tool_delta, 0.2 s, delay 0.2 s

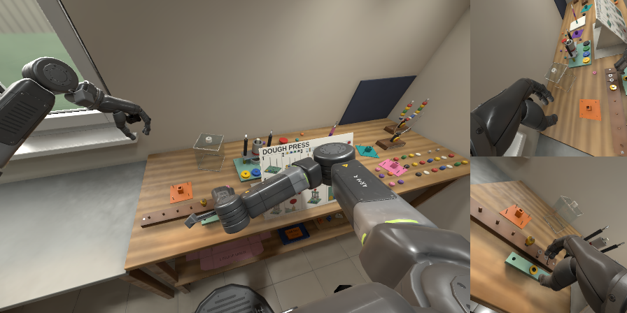R -56 540 306, -3 99 12, -29 -12 95, 42, tips 14 19 125, 23 76 125, 7 75 125, -10 40 66, -21 39 59. L -322 301 442, 0 100 0, -64 0 -77, 27, tips 15 -26 125, 24 -68 125, 6 -68 125, -10 -40 66, -21 -39 59. Base. Head -15 42. Camera 634, 0 68 74, 100 0 0

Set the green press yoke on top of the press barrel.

R500496532500500500500t500500500i500500500m500500500r500500501l500500500 L500500500500500500499t500500500i500500500m500500500r500500500l500500499 B500500500
